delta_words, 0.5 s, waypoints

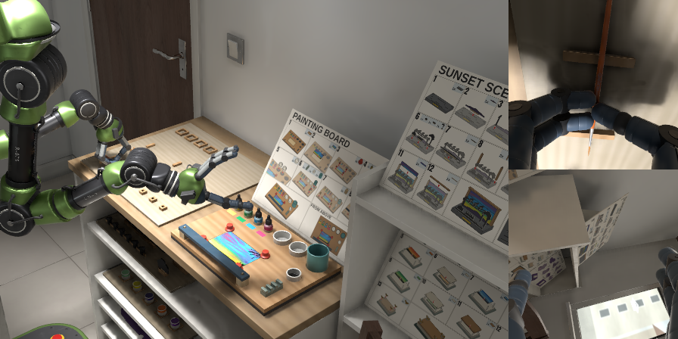R -23 822 1340, 96 -24 -10, -24 -97 2, 126, tips 0 -75 146, 12 74 147, -12 74 147. L -433 1113 1905, 6 100 -6, 76 0 65, 0, tips 0 7 129, 12 -6 131, -12 -6 131. Base. Camera 1952, 1 51 86, 100 -1 0

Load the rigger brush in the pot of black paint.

R right 0t500500500i500500500m500500500 L right 0 open 13t500509500i500491500m500491500 B500500500
